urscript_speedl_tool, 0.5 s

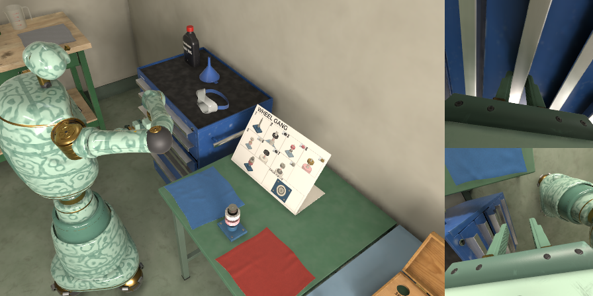R -270 1035 1165, -1 100 1, -83 0 -56, 41. L -392 1321 1609, 82 8 57, 7 -100 4, 25. Base. Camera 2050, 0 68 73, 100 0 0

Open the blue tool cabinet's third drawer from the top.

speedl(in_tool([0.000, 0.000, 0.000, 0.00, 0.00, 0.00]), a=5) # right
rq_move(161) # right
speedl(in_tool([0.000, -0.017, -0.211, 0.00, 0.00, 0.00]), a=5) # left
rq_move(232) # left
set_base([-0.001, 0.000, 0.002])
